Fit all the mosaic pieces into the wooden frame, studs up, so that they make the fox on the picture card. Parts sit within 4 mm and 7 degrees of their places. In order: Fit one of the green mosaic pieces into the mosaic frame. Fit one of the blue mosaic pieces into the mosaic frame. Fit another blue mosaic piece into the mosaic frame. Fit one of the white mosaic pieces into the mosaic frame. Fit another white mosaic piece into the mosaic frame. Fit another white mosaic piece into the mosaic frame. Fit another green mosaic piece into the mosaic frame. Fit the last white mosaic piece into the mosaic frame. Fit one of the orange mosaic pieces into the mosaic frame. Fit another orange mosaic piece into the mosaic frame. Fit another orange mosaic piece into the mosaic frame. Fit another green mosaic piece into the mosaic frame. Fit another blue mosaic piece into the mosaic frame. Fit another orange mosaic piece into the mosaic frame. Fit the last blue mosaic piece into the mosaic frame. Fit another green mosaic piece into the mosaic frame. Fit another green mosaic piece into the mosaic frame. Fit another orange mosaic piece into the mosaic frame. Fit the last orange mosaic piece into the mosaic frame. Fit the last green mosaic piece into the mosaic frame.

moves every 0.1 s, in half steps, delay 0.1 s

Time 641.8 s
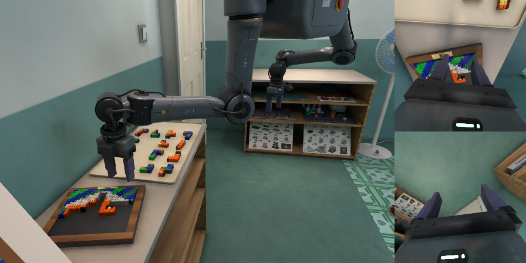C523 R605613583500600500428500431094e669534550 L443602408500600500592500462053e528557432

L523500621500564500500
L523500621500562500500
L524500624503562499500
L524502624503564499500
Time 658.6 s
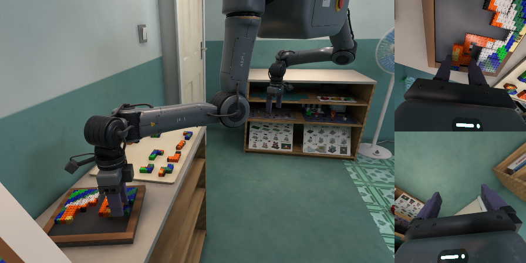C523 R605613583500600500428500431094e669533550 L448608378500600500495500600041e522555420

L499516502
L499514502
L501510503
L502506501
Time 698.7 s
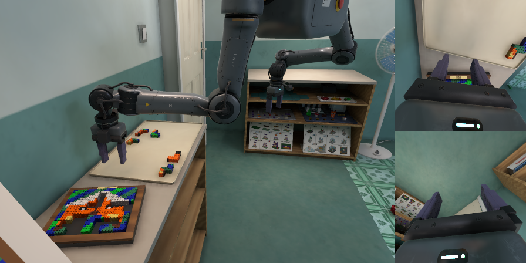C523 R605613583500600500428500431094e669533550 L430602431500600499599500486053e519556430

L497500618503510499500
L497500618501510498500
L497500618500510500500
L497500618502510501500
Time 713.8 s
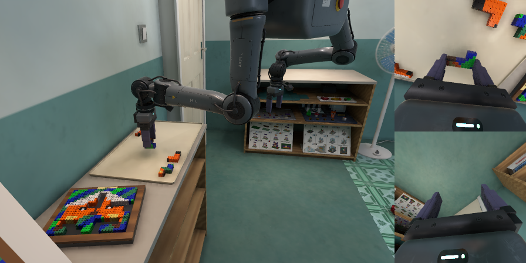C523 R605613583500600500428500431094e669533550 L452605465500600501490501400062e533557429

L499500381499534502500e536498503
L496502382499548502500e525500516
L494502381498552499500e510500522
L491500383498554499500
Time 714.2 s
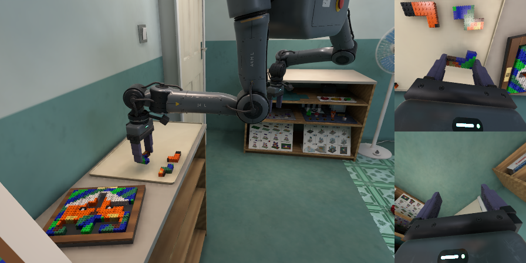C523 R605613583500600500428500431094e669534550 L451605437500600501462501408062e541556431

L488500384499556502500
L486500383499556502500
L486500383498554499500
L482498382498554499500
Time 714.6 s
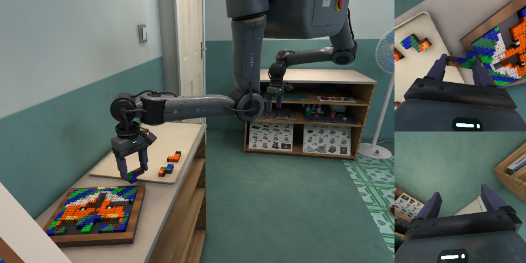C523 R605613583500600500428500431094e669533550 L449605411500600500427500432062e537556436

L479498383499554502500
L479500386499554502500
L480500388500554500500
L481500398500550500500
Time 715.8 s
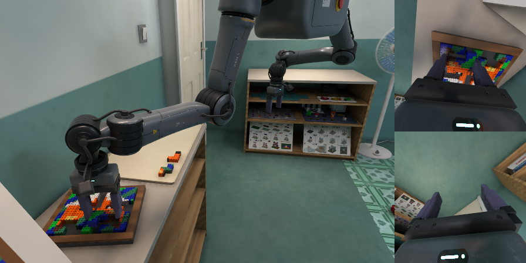C523 R605613583500600500428500431094e669533550 L441605369500600500400500496062e512554422

L497516501
L497512501
L499512502
L500512500
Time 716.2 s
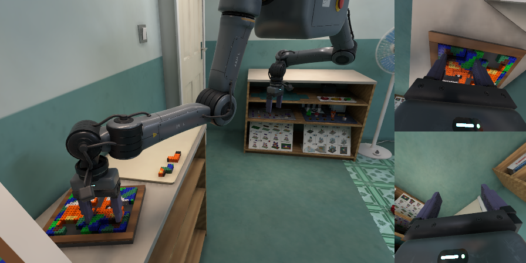C523 R605613583500600500428500431094e669533550 L441609369500600500400500496062e513554421

L501508498
L501504498
L500502500
hold
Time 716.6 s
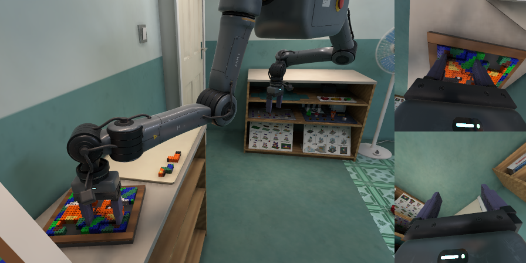C523 R605613583500600500428500431094e669533550 L441610369500600500400500495062e513554421

hold
hold
L500500500500500500510
L500500500500500500505
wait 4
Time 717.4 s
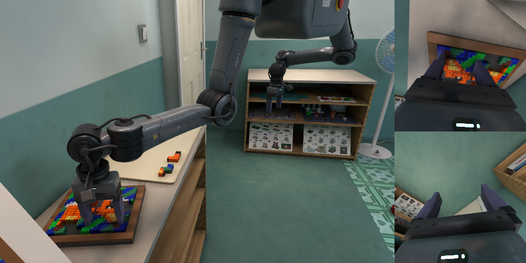C523 R605613583500600500428500431094e669533550 L441610369500600500400500495067e513554421

hold
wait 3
L500482500
L501466503500500500507
L498474515500498500500
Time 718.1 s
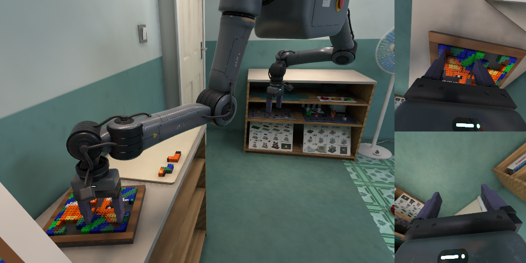C523 R605613583500600500428500431094e669533550 L441607369500600500400500495067e513554421

L497490536500492500500
L496498571500482500500
L493500602500474500500
L491502620500472500500
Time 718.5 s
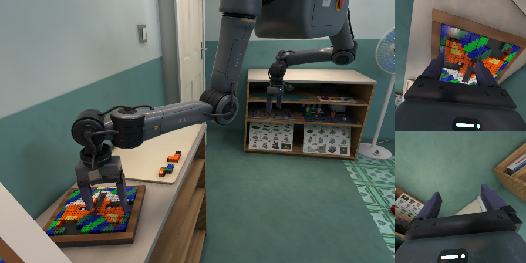C523 R605613582500600500428500431094e669533550 L440605380500600500401500486074e515555426

L492502622500470500500
L491500624500470500500
L491500624503470499500
L493500625503470499500
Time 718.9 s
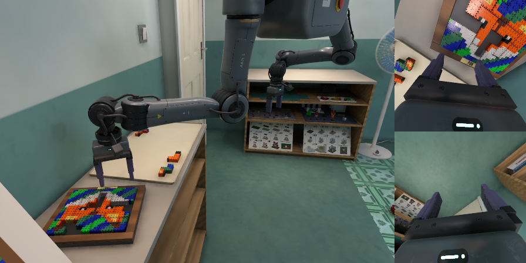C523 R605613583500600500428500431094e669533550 L438605408500600499407500463074e524556433

L491500627500470500500
L491500624500470500500
L489500623502470501500
L488500625502470501500
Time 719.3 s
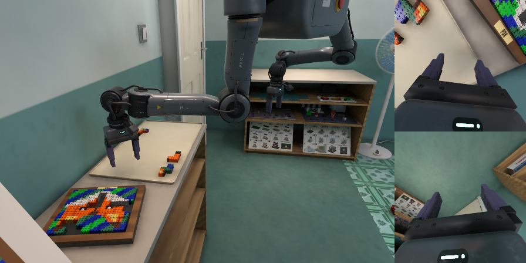C523 R605613583500600500428500431094e669533550 L437605436500600499418500442074e527557434

L491500624502470501500
L491500624502470501500
L491500624501470498500
L491498624501470498500
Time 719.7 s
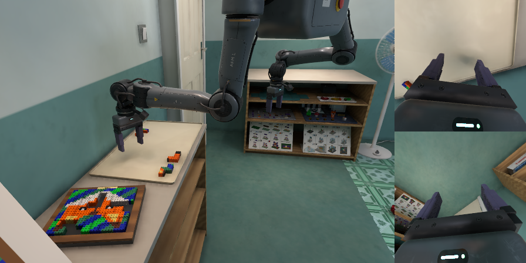C523 R605613583500600500428500431094e669533550 L435605464500600499434499425074e522556435

L490498626502470501500
L493500625502470501500
L494500623500470500500
L491502620500470500500
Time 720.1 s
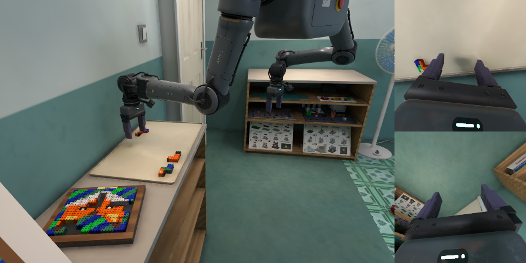C523 R605613583500600500428500431094e669533550 L433605492500600499454500411074e511553444

L490504610502472501500
L495506584502478501500
L498508556503486499500
L497510527502492501500
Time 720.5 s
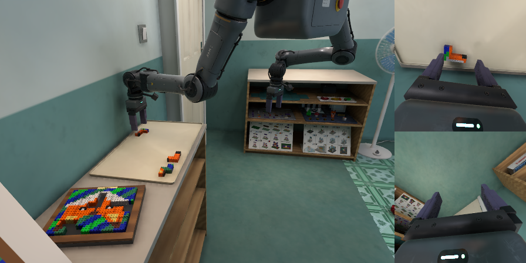C523 R605613583500600500428500431094e669533550 L431606514500600499472499404074e502548458

L499510509500498500500
L502508501
L500504500
hold
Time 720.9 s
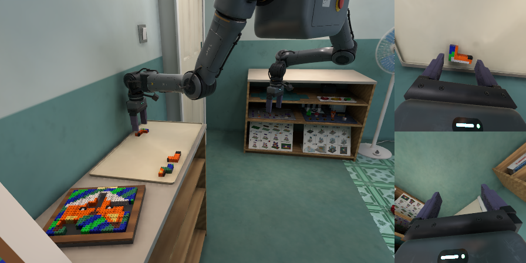C523 R605613583500600500428500431094e669533550 L431608516500600500474500403074e501546461

hold
L500510500
L501520498500498500500
L501522498
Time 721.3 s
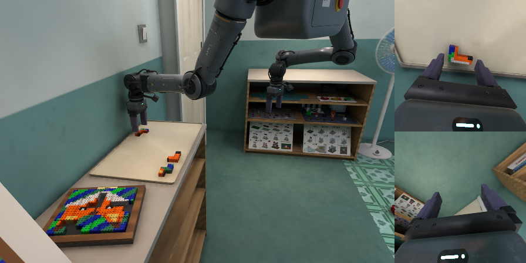C523 R605613583500600500428500431094e669533550 L431610516500600500474500403074e501546461

L498522499
L498516499
L500508500
hold
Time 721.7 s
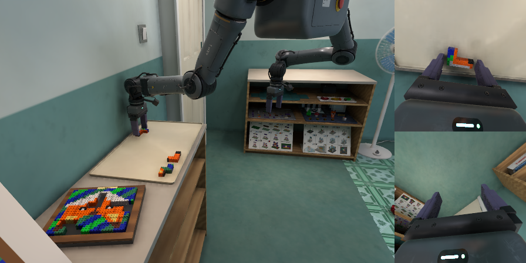C523 R605613583500600500428500431094e669533550 L431614516500600500475500403074e501546462

hold
L498500499500500500477
hold
hold
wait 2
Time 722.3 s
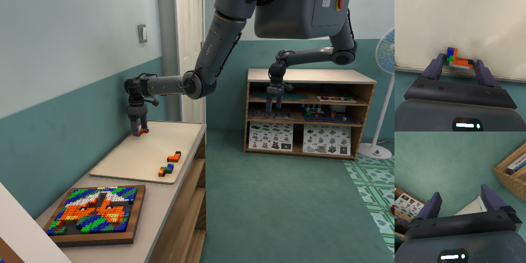C523 R605613583500600500428500431094e669533550 L431614516501600500475500403072e501546462

hold
hold
hold
L500482500500500500490
L501464498
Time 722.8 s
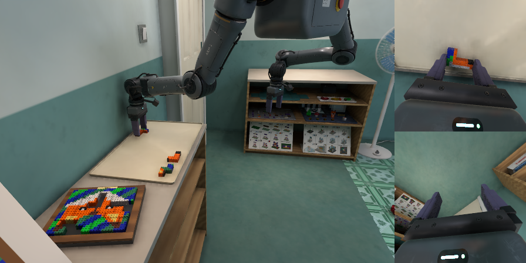C523 R605613583500600500428500431094e669533550 L431614516501600500475500403062e501546462

L502460485500504500500
L505466465500508500500
L509480433500518500500
L512492401500528500500
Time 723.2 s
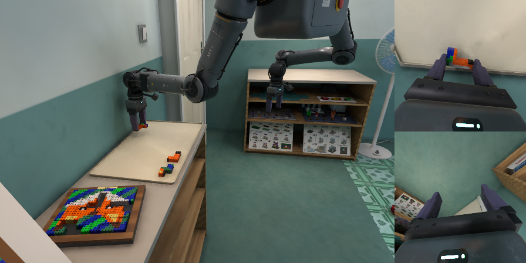C523 R605613583500600500428500431094e669533550 L432606511500600500470500405062e503548457

L514500384500532500500
L513502381498532499500
L513500381498532499500
L513500381500532500500
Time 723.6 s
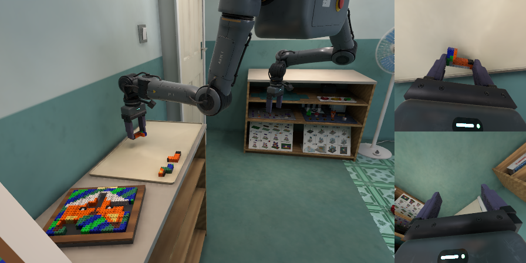C523 R605613582500600500428500431094e669533550 L435605485500600500447500415062e513554443

L514502379500534500500
L514502379498534499500
L513500381498532499500
L513500381498532499500
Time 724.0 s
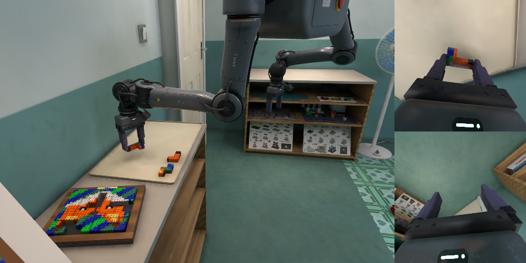C523 R605613583500600500428500431094e669533550 L438605458500600500427500432062e524556436

L513500381499532502500
L514500379499534502500
L514500379498534499500
L511500380498532499500
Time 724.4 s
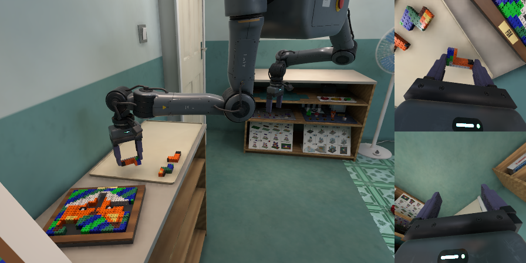C523 R605613583500600500428500431094e669533550 L441605430500600500412500453062e531557436

L511500380500532500500
L513500381500534500500
L514500384497534501500
L512498390497532501500
